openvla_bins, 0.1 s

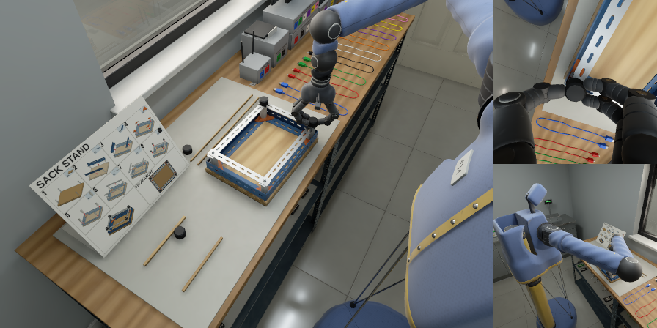R 238 -149 1252, 2 64 77, -98 -16 15, 26, tips 0 -26 159, 15 22 160, -15 23 160. Base. Camera 987, -2 -64 -77

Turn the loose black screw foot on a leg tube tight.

128 128 128 129 149 153 19 128 125 129 128 130 129 128 130 129 128 128 128
